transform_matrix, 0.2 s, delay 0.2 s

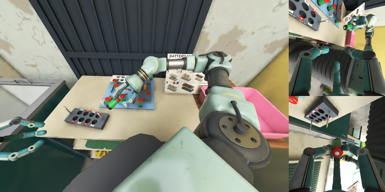R 417 -133 1036, 6 87 -49, -93 23 29, 25, tips 0 -21 146, 18 10 146, -17 10 145. L 410 160 1062, -12 -88 -46, 31 -48 82, 48, tips 0 32 147, 28 -16 146, -28 -16 146. Base. Head -37 47. Camera 89 -48 1393, 54 -41 -73, -60 -80 0
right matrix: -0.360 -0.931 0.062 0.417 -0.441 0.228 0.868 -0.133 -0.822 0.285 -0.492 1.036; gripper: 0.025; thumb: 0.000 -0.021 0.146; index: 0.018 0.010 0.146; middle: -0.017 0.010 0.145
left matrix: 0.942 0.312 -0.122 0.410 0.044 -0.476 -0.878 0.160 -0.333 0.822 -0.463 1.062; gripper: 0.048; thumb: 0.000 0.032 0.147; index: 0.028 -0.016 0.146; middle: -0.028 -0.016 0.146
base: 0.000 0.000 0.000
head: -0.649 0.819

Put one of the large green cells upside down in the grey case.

right matrix: -0.285 -0.958 0.022 0.421 -0.125 0.060 0.990 -0.063 -0.950 0.280 -0.137 1.061; gripper: 0.010; thumb: 0.000 0.003 0.133; index: -0.011 -0.008 0.125; middle: 0.010 -0.007 0.126
left matrix: 0.892 0.451 -0.043 0.416 0.027 -0.146 -0.989 0.107 -0.452 0.881 -0.143 1.062; index: 0.028 -0.016 0.147; middle: -0.028 -0.016 0.147
head: -0.647 0.818
